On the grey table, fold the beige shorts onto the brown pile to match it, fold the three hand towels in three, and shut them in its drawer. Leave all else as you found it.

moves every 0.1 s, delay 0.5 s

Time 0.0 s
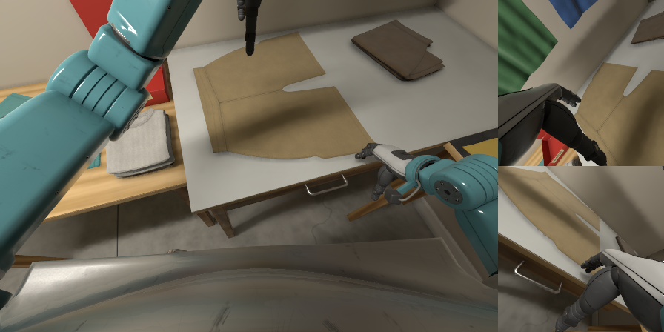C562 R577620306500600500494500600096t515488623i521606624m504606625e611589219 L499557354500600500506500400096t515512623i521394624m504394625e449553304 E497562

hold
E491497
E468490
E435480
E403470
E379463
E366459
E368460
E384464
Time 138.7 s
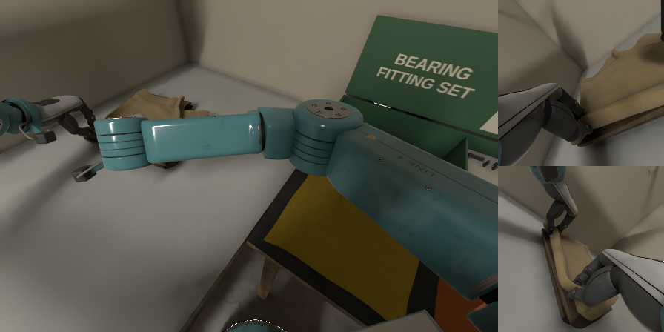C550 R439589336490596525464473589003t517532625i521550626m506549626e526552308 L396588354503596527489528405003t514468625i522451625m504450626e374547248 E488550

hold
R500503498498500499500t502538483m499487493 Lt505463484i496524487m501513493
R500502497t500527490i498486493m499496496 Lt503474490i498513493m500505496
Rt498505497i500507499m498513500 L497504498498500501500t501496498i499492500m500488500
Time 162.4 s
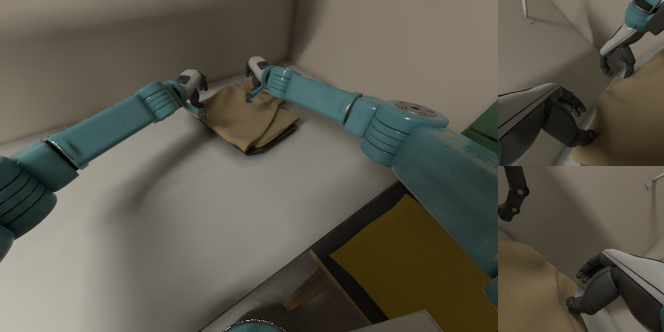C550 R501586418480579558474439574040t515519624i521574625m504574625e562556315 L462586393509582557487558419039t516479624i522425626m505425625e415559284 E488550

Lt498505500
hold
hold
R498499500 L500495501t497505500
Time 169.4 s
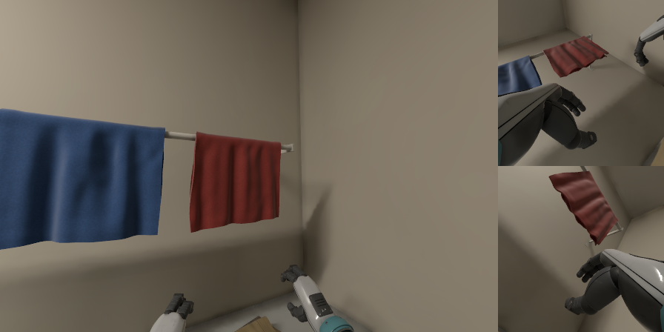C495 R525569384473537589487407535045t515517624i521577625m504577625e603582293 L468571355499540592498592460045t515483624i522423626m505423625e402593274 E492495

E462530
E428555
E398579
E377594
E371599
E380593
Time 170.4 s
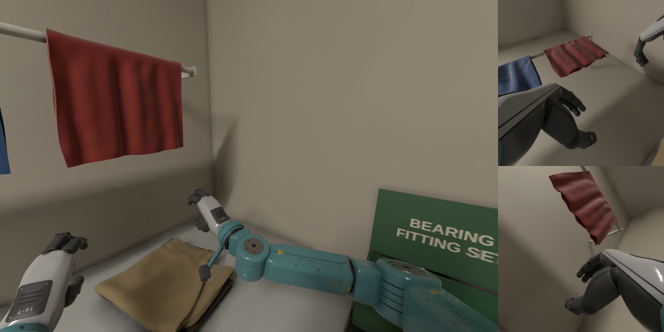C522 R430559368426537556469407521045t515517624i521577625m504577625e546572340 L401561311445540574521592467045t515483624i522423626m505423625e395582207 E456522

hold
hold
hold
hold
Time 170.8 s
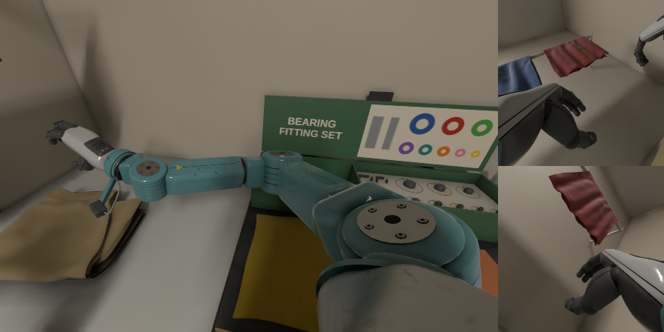C535 R395554344413537533464407511045t515517624i521577625m504577625e514567349 L382556282427540556530592474045t515483624i522423626m505423625e405578179 E440535

hold
Re500493502
Re500483505
Re499477506
Re498477505
R500500500e498476504
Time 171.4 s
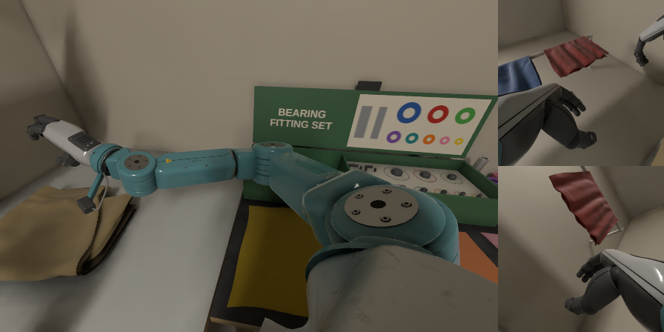C535 R394554344413537533464407511045t515517624i521577625m504577625e513567349 L382556281427540555530592474045t515483624i522423626m505423625e405578179 E440535

Re497475503
Re497475502
Re496476501
Re495476500
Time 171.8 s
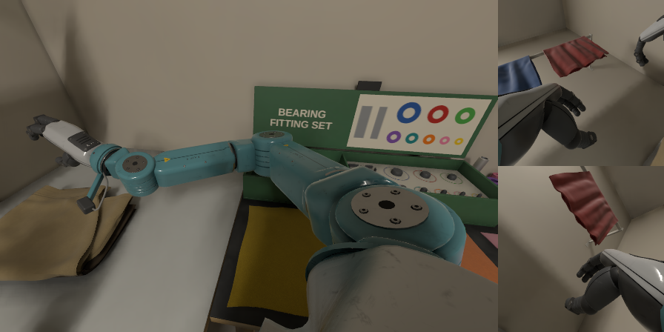C535 R394554343413537533464407511045t515517624i521577625m504577625e513559351 L382556281427540555530592474045t515483624i522423626m505423625e405578179 E440535

Re495480499
hold
hold
hold
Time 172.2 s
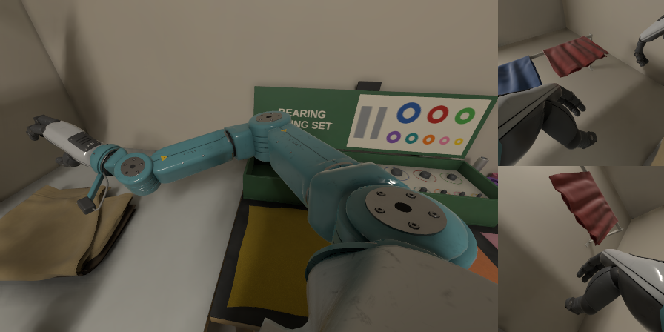C535 R394554344413537533464407511045t515517624i521577625m504577625e511548352 L382556281427540555530592474045t515483624i522423626m505423625e405578179 E440535

hold
hold
Le496493499
Le491481498
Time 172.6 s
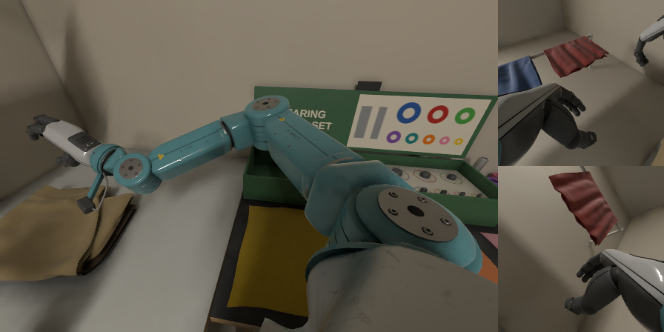C535 R394554343413537533464407511045t515517624i521577625m504577625e510543352 L382556281427540555530592474045t515483624i522423626m505423625e405578179 E440535

Le489474498
Le489471498
Le491471500
Le492472501
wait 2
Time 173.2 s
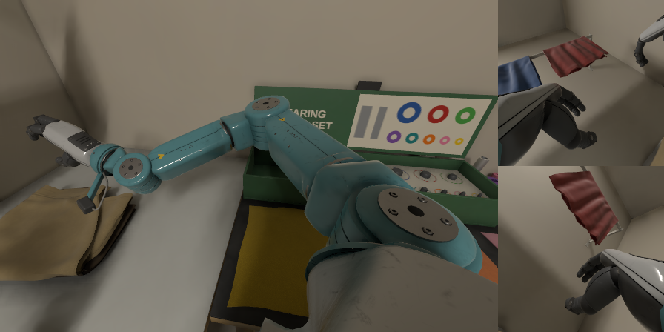C535 R394554343413537533464407511045t515517624i521577625m504577625e510543352 L382556281426539555530592474045t515483624i522423626m505423625e403571178 E440535

hold
hold
R501496500501500502500 L501497501501500502500
R501493499502499504500 L501493501502500504500
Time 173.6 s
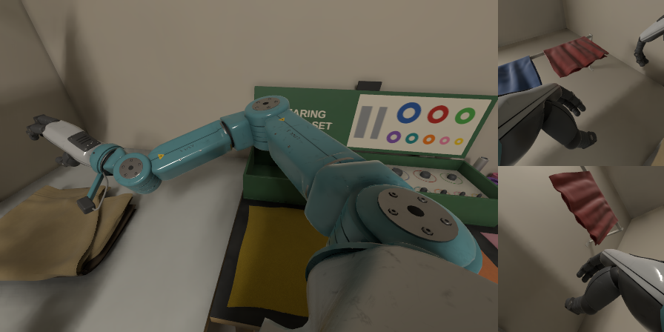C535 R394554343413537533464407511045t515517624i521577625m504577625e510543352 L382556281426539555529592474045t515483624i522423626m505423625e399561178 E440535

R501490498503499506500 L502489502503499506500e500497505
R500487497505498508500 L503487502504498508500e500496507
R500484497506498510500 L503485503505498510500
R501483497506498512500 L503483504505498511500
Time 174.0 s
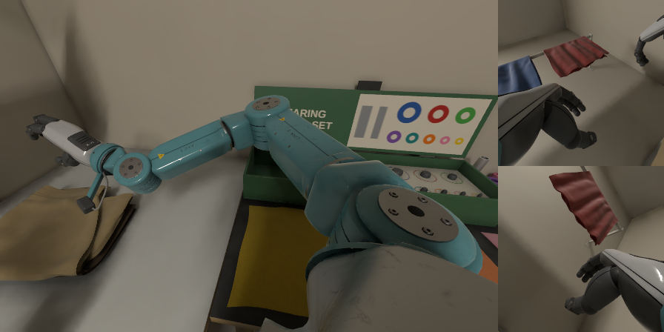C535 R394553343413536533465407511045t515517624i521577625m504577625e511543352 L382555281426538555529592475045t515483624i522423626m505423625e399561179 E440535

R501482497506498512500 L502482504505498511500
R500482497507498512500e494502498 L502482503505498511500
R499483497507498513500e492501497 L502484503506498512500
R499484497506497513500 L501485504506498512500
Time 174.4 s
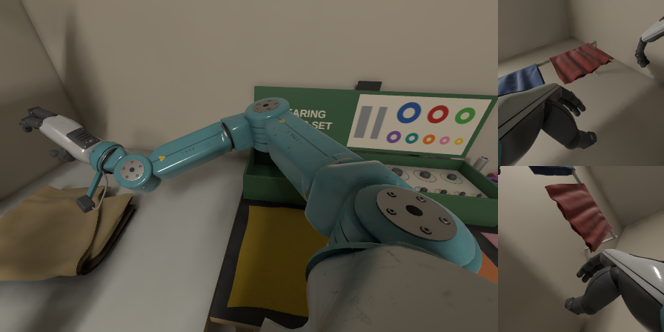C535 R394547342409524533476403504045t515517624i521577625m504577625e510545352 L383550282421526556518596480045t515483624i522423626m505423625e399560181 E440535

R499487497506497512500 L500487505506498512500
R500487497507498512500 L501487505505498512500
R499487498506497513500 L500488504505499512500e500496508
R498488498506497513500 L500488504504499512500
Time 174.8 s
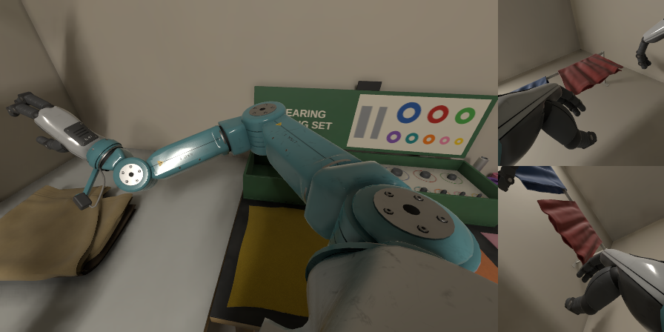C535 R394538341405501530497400492045t515517624i521577625m504577625e508547351 L383541284416506554500599489045t515483624i522423626m505423625e400560185 E440535

R498489498506497512500 L499489504504499513500
R498488498506497512500 L498488504504499513500
R497489498506497513500 L498489504504500513500
R496490498506497513500 L497490505504500512500
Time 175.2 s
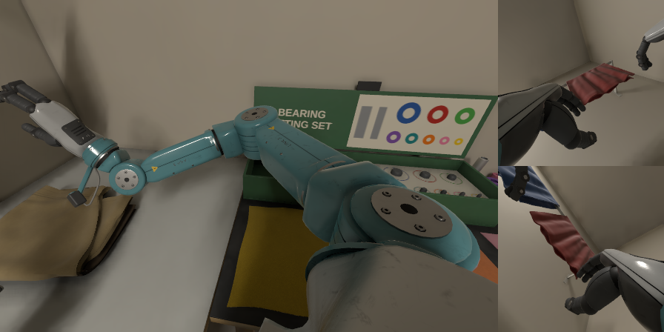C535 R394531340405481525516403484045t515517624i521577625m504577625e504548349 L384534285416487552482598497045t515483624i522423626m505423625e400559188 E440535

R496491498506497512500 L496491505504500512500
R497491499505497512500 L496491505504499512500
R497492499505497511500 L496492504504499512500e502494510
R496494499505497510500 L496494504503500511500e502493510
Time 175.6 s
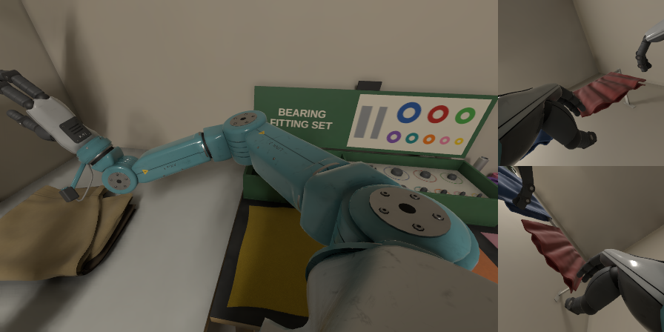C535 R393526339409463520532408477045t515517624i521577625m504577625e497550346 L383529287419470550466594502045t515483624i522423626m505423625e400558191 E440535

R496495499504498509500 L497495503503500509500
R497496499503498507500 L497496503503499507500
R498497499502499505500 L498497502502500505500
R499498499502499504500 L498498501501500503500
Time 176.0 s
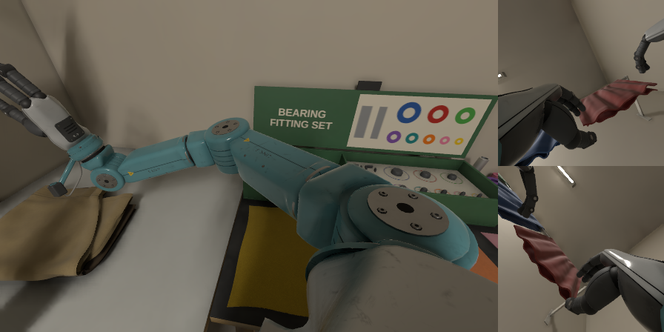C535 R392522337417445511550419471045t515517624i521577625m504577625e489552341 L382524289427451547448585507045t515483624i522423626m505423625e401556196 E440535

L499499501500500502500
R500500500
L501500500500500500500
hold
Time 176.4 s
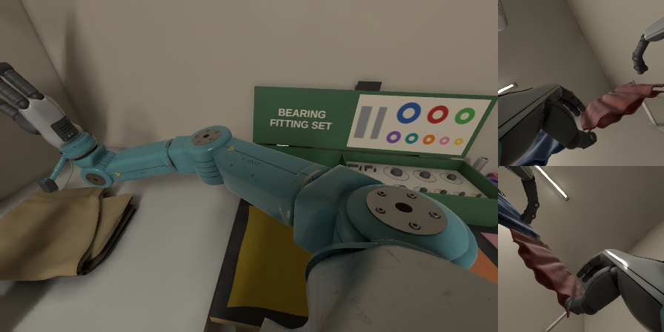C535 R391520337422437506558425469045t515517624i521577625m504577625e481554334 L381523290431443545440579510045t515483624i522423626m505423625e402555199 E440535

hold
L499500500
hold
R500499501
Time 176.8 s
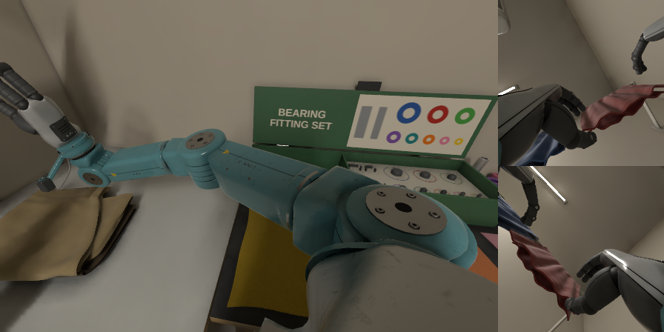C535 R391520337423436505560426469045t515517624i521577625m504577625e480554333 L381522290432441545439578510045t515483624i522423626m505423625e402555200 E440535

hold
hold
hold
E507495
E530480
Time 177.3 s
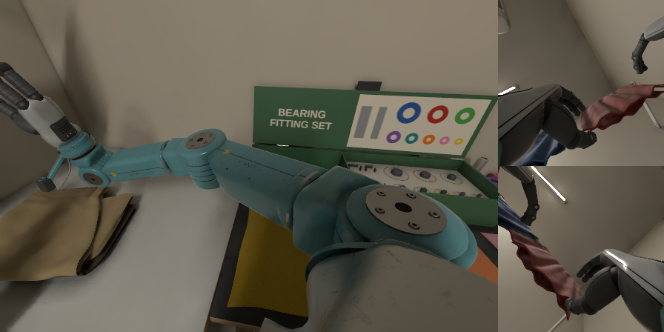C535 R391520337423436505560426469045t515517624i521577625m504577625e480554333 L380522290432441545439578510045t515483624i522423626m505423625e402555200 E440535

E562458
E594437
E618421
E628413
E624416
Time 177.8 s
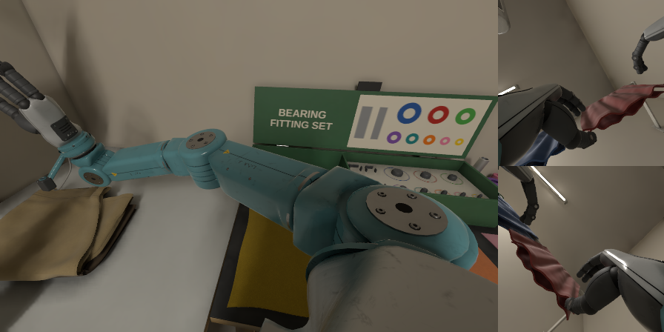C534 R395520341424436508559426466045t515517624i521577625m504577625e484554334 L383523295434441547439578512045t515483624i522423626m505423625e401556203 E442533

E605429
E574450
hold
hold
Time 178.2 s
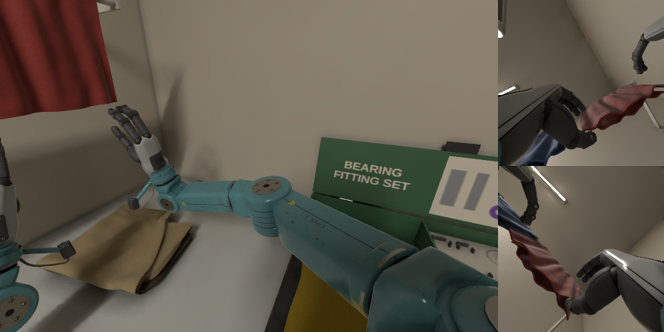C518 R446526372433436537541426446045t515517624i521577625m504577625e526560331 L417528334457441569449578535045t515483624i522423626m505423625e399562242 E465518

hold
hold
hold
hold
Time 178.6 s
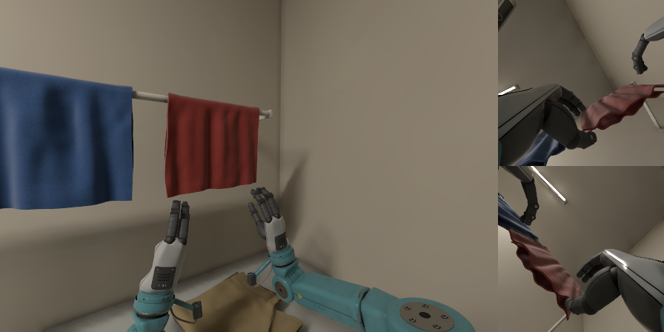C501 R512532382455436562514426434045t515517624i521577625m504577625e567566311 L470535360491441581468578553045t515483624i522423626m505423625e415568285 E490501

hold
R499495504499502500500 L499496503
R498490509498505500500 L497491506
R498488511498506500500 L495489507
R498489511497505499500 L495489507
R498489511497505499500 L496489508
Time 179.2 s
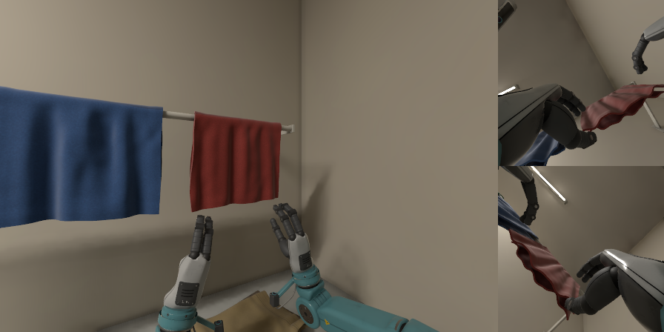C500 R518533382457436563512426434045t515517624i521577625m504577625e570567309 L474535361494441581470578554045t515483624i522423626m505423625e417568288 E492500

R499489511498505499500 L496489508
R498489511498505499500 L496490507
R498490510497505499500 L496491507
R499493506 L498494504
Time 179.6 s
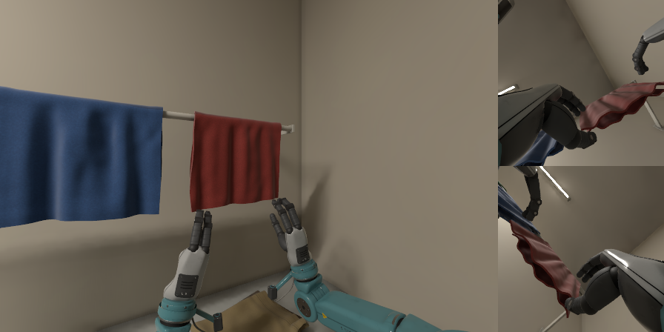C500 R517529385461438568508425435045t515517624i521577625m504577625e568565309 L473532363493441581470578554045t515483624i522423626m505423625e417567288 E492500

L499497501
hold
hold
R500498500 L500498500
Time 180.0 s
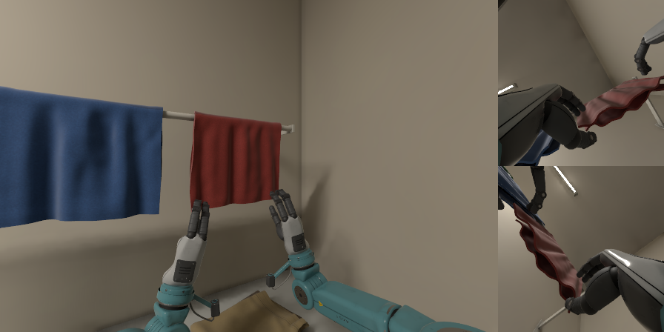C500 R516524391466441573501422438045t515517624i521577625m504577625e565563309 L471527367494441581470578554045t515483624i522423626m505423625e418564289 E492500

R500495500 L500495500
R500492500 L500493500
R500490500 L500492500
R500489500 L500491500
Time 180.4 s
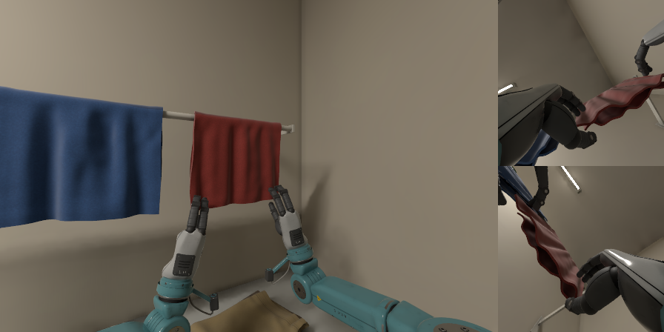C500 R517523391466442574501421438045t515517624i521577625m504577625e565562309 L471526367494442581470578554045t515483624i522423626m505423625e417564289 E492500

R500489500500501500500 L500490500
R500489500 L500489500
R500490499 L501490499
R501492497 L502491497
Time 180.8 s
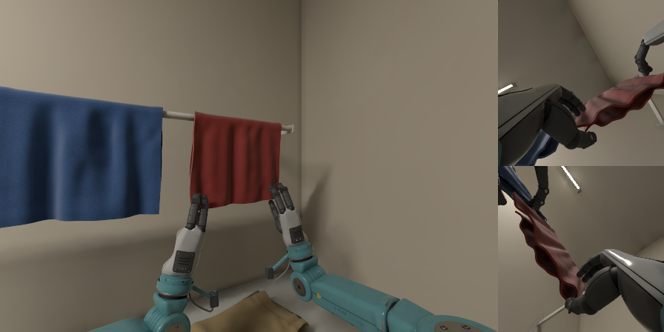C500 R516521391466442574501421438045t515517624i521577625m504577625e566561310 L471524367493441581470578554045t515483624i522423626m505423625e417563289 E492500

R502493495 L503492496e498493500
R504494494e511493499 L503494495e498493500
R504496494e510493499 L504495494
R503497495 L503496495
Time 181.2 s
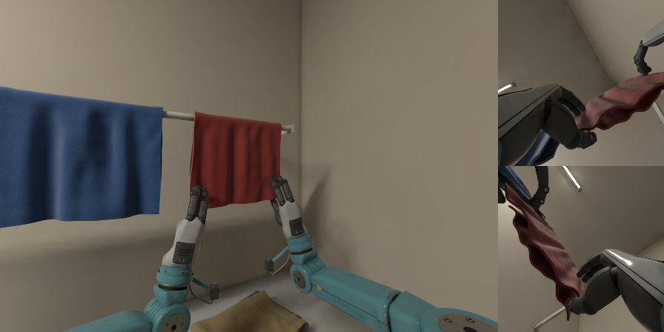C500 R517515391467442574500422438045t515517624i521577625m504577625e566558310 L471519367493441581470578554045t515483624i522423626m505423625e417561289 E492500

R501499497 L502498497
R501499499 L501499499
hold
hold
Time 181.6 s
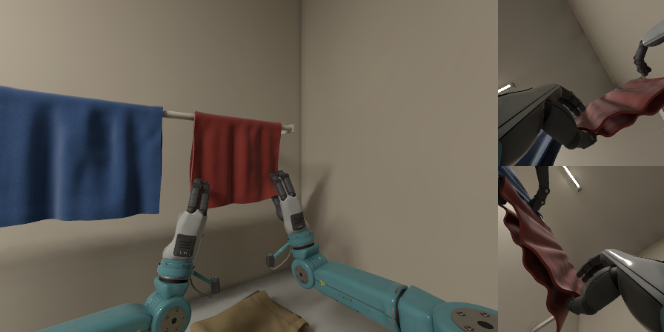C500 R518513389467441574500422438045t515517624i521577625m504577625e571556309 L472516365493441581470578554045t515483624i522423626m505423625e416558289 E492500

hold
hold
hold
hold
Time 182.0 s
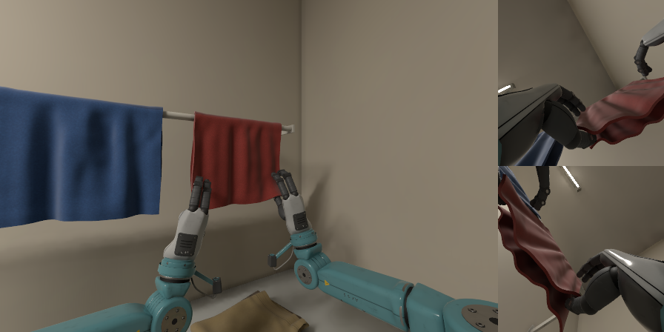C500 R518512388467442574500421438045t515517624i521577625m504577625e573555309 L473516364493442581470578554045t515483624i522423626m505423625e416558289 E492500

hold
hold
hold
hold
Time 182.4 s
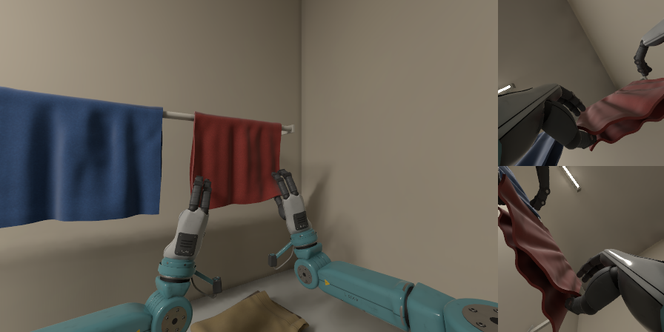C500 R518512388467442574500421438045t515517624i521577625m504577625e573555309 L473516364494441581470578554045t515483624i522423626m505423625e416558289 E492500

hold
hold
hold
hold
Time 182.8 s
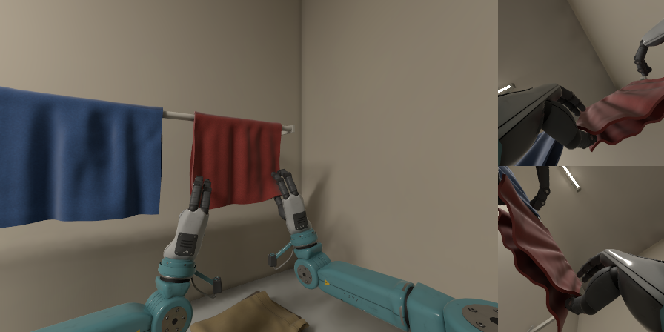C500 R518512388467442574500421438045t515517624i521577625m504577625e573555309 L473516364494441581470578554045t515483624i522423626m505423625e416558289 E492500

hold
hold
hold
hold
hold
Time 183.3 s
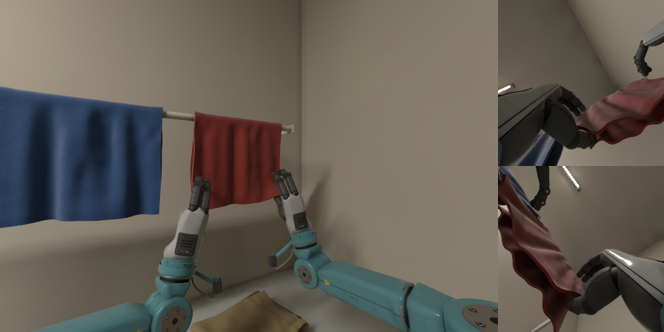C500 R518512388467442574500421438045t515517624i521577625m504577625e573555309 L473516364494441581470578554045t515483624i522423626m505423625e416558289 E492500

hold
hold
hold
hold
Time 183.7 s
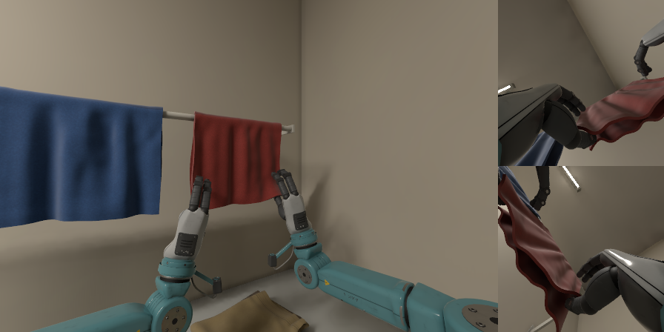C500 R518512388467442574500421438045t515517624i521577625m504577625e573555309 L473516364494441581470578554045t515483624i522423626m505423625e416558289 E492500

hold
hold
hold
hold
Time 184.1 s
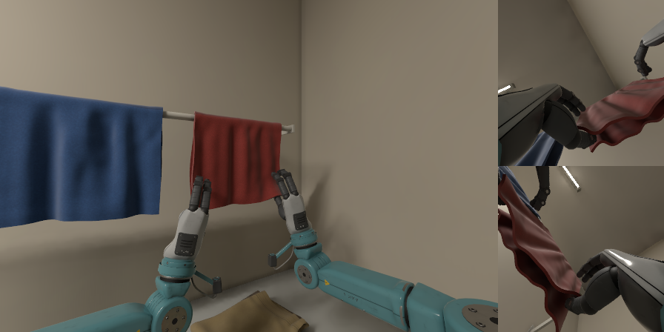C500 R518512388467442574500421438045t515517624i521577625m504577625e573555309 L473516364494441581470578554045t515483624i522423626m505423625e416558289 E492500

hold
hold
R500501500t500503500i500498500m500498500 L500501500t500497500i500503500m500503500
R500502501t500506500i500495500m500495500 L499502501t500495500i500505500m500505500
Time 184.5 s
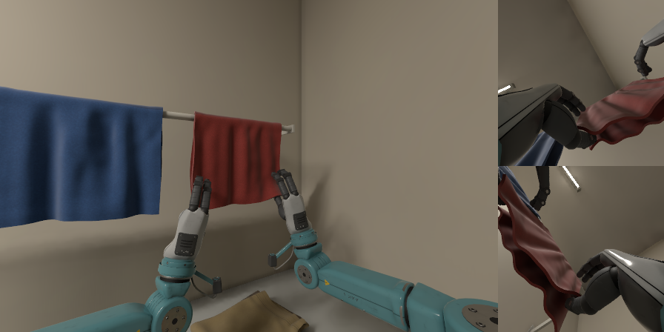C500 R518512388467442574500421438045t515517624i521577625m504577625e573555309 L473516364494441581470578554045t515483624i522423626m505423625e416558289 E492500

R500503502 L499502502t500495500i500505500m500505500
R500502502t500505500i500495500m500495500 L499502502t500496500i500505500m500505500
R500502502t500504500i500495500m500495500 L499502501t500496500i500506500m499505500
R500502502t500504500i500495500m500495500 L500503501t500496500i500505500m499505500
R500502502t500504500i500495500m500495500 L499503502t500496500i500506500m500505500
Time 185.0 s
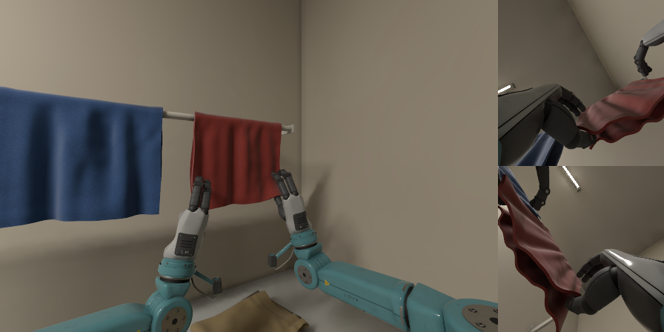C500 R518513388467442574500422438039t515520625i521574625m504574625e572556309 L473516364493442581470578554038t515480624i522427626m505426625e416558289 E492500

R500502502t500505500i500495500m500495500 Lt500496500i500506500m500506500
R500503502t500505500i500495500m500495500 L500502501t500496500i500506500m500506500
Rt500505500i500495500m500495500 L500502501t500496500i500506500m500506500
R500502501t500505500i500495500m500495500 L499502502t500496500i500506500m500506500
